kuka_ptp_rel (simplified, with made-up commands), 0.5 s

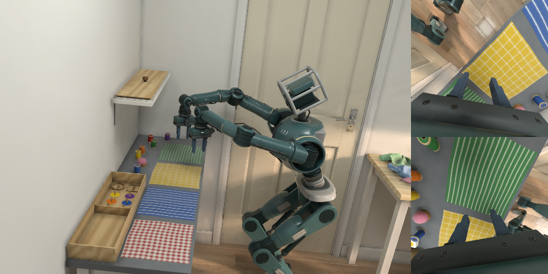R joints 114 16 -126 49 -54 85 89, 613 -191 914, 0 0 -100, -91 -42 -1, 47. L joints 104 2 -94 58 -76 95 -9, 533 -17 915, -1 0 -100, 91 42 -1, 47. Torso joints 246. Base. Camera 685 1929 1752, -9 -93 -36, -99 6 9

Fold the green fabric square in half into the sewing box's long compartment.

R: PTP_REL {A1 -0.05, A2 0.07, A3 0.01, A4 -0.04, A5 0.01, A6 -0.02, A7 -0.10}
L: PTP_REL {A1 -0.01, A2 -0.18, A3 -0.02, A4 -0.23, A5 -0.01, A6 0.05, A7 -0.05}
SET_base({forward 72.0, left 66.0, turn_left -14.62})
